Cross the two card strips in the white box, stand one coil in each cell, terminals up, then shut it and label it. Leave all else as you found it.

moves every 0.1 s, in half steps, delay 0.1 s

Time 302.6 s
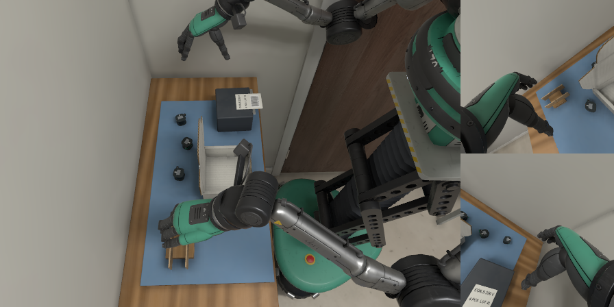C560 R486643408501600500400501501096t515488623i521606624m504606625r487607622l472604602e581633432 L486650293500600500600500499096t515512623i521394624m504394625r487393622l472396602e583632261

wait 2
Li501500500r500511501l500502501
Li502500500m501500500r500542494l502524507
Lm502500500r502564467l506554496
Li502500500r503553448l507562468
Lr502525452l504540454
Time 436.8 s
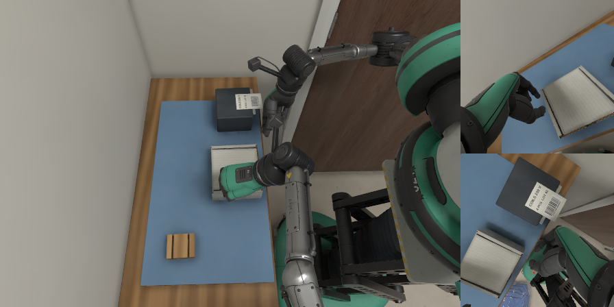C560 R529676371480570432497569572010t515529625i515564625m507543574r490540566l478539560e615644420 L505671326499599514600500505010t515471624i515435626m506457574r490460566l478461560e532606236

R511498526488534490500
R511498528486534490500
R512498530486534490500
R512496532486534490500
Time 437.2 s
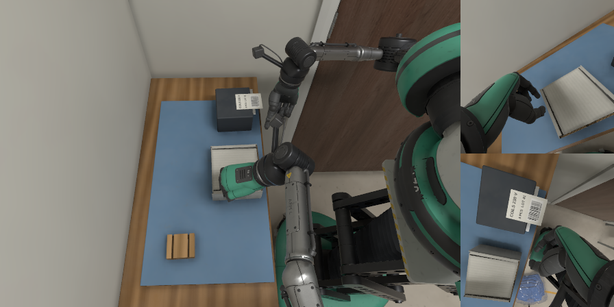C560 R531676377468565431519575563010t515529625i515564625m507543574r490540566l478539560e620647417 L505671326499599514600500505010t515471624i515435626m506457574r490460566l478461560e532606236

R513496534488536490500
R514496534488536490500
R514496534486534490500
R515496536486534490500e520508488
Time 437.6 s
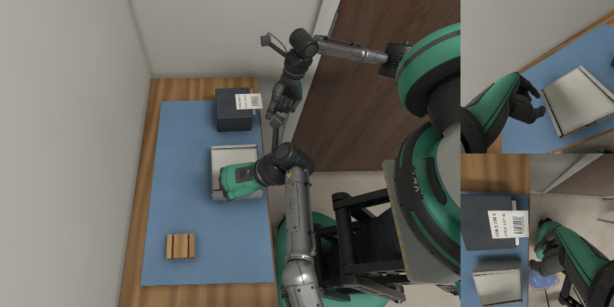C560 R533675384455562436539579548010t515529625i515564625m507543574r490540566l478539560e624650414 L505671326499599514600500505010t515471624i515435626m506457574r490460566l478461560e532606236

R513496538488534490500e520496498
R516498540488534490500e523488504
R514498540486534490500e520494498
R514498540486536490500e517504491
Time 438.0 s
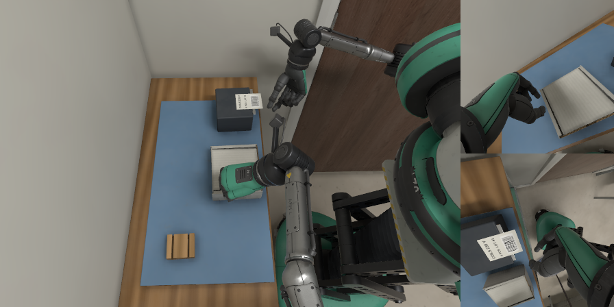C560 R536674391445560441552579532010t515529625i515564625m507543574r490540566l478539560e629650412 L505671326499599514600500505010t515471624i515435626m506457574r490460566l478461560e532606236

R511500539488534492500
R509504535490530492500
R501510526491522494500
R495512519495516495500
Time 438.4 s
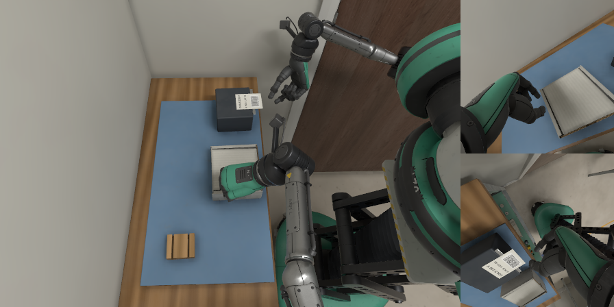C560 R538675400435559451563577509010t515529625i515564625m507543574r490540566l478539560e632651410 L505671326499599514600500505010t515471624i515435626m506457574r490460566l478461560e532606236

R496508509498508498500
R498502502
hold
hold
R485506495t500501500i500499500
